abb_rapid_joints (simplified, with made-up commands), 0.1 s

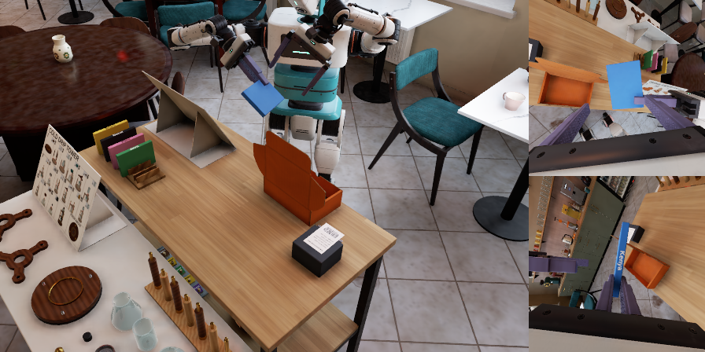R joints 96 60 -66 112 109 -61 72, 487 -103 1199, 40 72 -57, -8 -59 -80, 14. L joints 122 12 -92 48 134 -93 31, 529 -7 1255, 0 -50 -87, -26 -84 48, 128. Torso joints 363. Base. Camera 1836 178 1943, -75 -15 -64, -20 98 1
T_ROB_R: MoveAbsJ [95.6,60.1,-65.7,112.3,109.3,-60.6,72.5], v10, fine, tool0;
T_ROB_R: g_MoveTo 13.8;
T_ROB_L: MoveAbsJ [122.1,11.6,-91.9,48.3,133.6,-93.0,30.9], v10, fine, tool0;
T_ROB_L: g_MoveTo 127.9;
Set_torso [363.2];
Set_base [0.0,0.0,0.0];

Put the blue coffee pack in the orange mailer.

T_ROB_R: MoveAbsJ [94.2,57.7,-64.5,114.6,107.7,-54.6,74.9], v300, fine, tool0;
T_ROB_R: g_MoveTo 0.0;
T_ROB_L: MoveAbsJ [122.1,11.7,-91.9,48.4,133.6,-92.9,30.9], v10, fine, tool0;
